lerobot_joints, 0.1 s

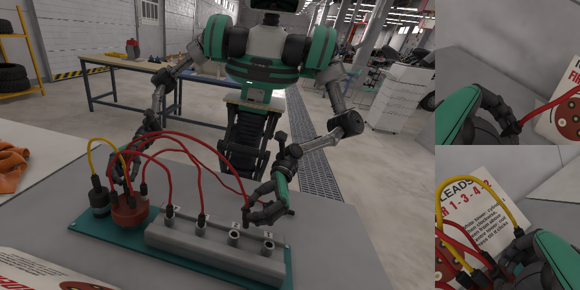R joints 17 47 -38 90 -19 -26 148, 600 -270 125, 69 57 -45, 64 -77 0, 15, tips 18 32 123, 25 64 126, 8 62 125, -10 43 56, -22 42 51. L joints 30 33 -51 90 -14 -34 135, 613 83 150, 55 -70 -46, -79 -62 -1, 11, tips 14 -34 124, 22 -60 125, 7 -60 124, -10 -43 56, -22 -42 51. Torso joints 361. Base. Camera 992 69 523, -86 -19 -48, -28 95 11
{"right_j1.pos": 17.4, "right_j2.pos": 47.0, "right_j3.pos": -37.5, "right_j4.pos": 90.5, "right_j5.pos": -18.9, "right_j6.pos": -26.2, "right_j7.pos": 147.6, "right_grip.pos": 16, "right_thumb_x.pos": 18.2, "right_thumb_y.pos": 32.4, "right_thumb_z.pos": 123.3, "right_index_x.pos": 24.9, "right_index_y.pos": 63.7, "right_index_z.pos": 125.5, "right_middle_x.pos": 8.4, "right_middle_y.pos": 61.5, "right_middle_z.pos": 124.8, "right_ring_x.pos": -9.8, "right_ring_y.pos": 43.0, "right_ring_z.pos": 55.7, "right_little_x.pos": -22.0, "right_little_y.pos": 41.8, "right_little_z.pos": 50.5, "left_j1.pos": 30.2, "left_j2.pos": 32.5, "left_j3.pos": -50.8, "left_j4.pos": 90.2, "left_j5.pos": -13.9, "left_j6.pos": -33.6, "left_j7.pos": 135.0, "left_grip.pos": 12, "left_thumb_x.pos": 14.4, "left_thumb_y.pos": -33.7, "left_thumb_z.pos": 123.5, "left_index_x.pos": 22.5, "left_index_y.pos": -60.4, "left_index_z.pos": 124.7, "left_middle_x.pos": 7.0, "left_middle_y.pos": -60.0, "left_middle_z.pos": 124.1, "left_ring_x.pos": -9.9, "left_ring_y.pos": -42.7, "left_ring_z.pos": 55.7, "left_little_x.pos": -21.7, "left_little_y.pos": -41.6, "left_little_z.pos": 50.9, "t1.pos": 361.3, "forward.pos": 0.0, "left.pos": 0.0, "turn_left.pos": 0.0}

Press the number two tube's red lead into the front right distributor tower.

{"right_j1.pos": 16.0, "right_j2.pos": 55.4, "right_j3.pos": -38.1, "right_j4.pos": 97.5, "right_j5.pos": -12.3, "right_j6.pos": -27.5, "right_j7.pos": 145.9, "right_grip.pos": 23, "right_thumb_x.pos": 18.2, "right_thumb_y.pos": 28.4, "right_thumb_z.pos": 123.3, "right_index_x.pos": 24.9, "right_index_y.pos": 66.7, "right_index_z.pos": 125.5, "right_middle_x.pos": 8.4, "right_middle_y.pos": 66.5, "right_middle_z.pos": 124.8, "right_ring_x.pos": -9.8, "right_ring_y.pos": 42.0, "right_ring_z.pos": 57.7, "right_little_x.pos": -21.4, "right_little_y.pos": 41.4, "right_little_z.pos": 51.0, "left_j1.pos": 30.3, "left_j2.pos": 32.4, "left_j3.pos": -50.8, "left_j4.pos": 90.0, "left_j5.pos": -13.9, "left_j6.pos": -33.6, "left_j7.pos": 135.0, "left_grip.pos": 0, "left_thumb_x.pos": 18.0, "left_thumb_y.pos": -67.5, "left_thumb_z.pos": 106.7, "left_index_x.pos": 20.3, "left_index_y.pos": -41.5, "left_index_z.pos": 116.7, "left_middle_x.pos": 5.6, "left_middle_y.pos": -46.3, "left_middle_z.pos": 117.8, "left_ring_x.pos": -10.2, "left_ring_y.pos": -42.0, "left_ring_z.pos": 56.2, "left_little_x.pos": -21.0, "left_little_y.pos": -40.7, "left_little_z.pos": 51.6, "t1.pos": 361.5, "forward.pos": -0.3, "left.pos": 0.0, "turn_left.pos": 0.0}
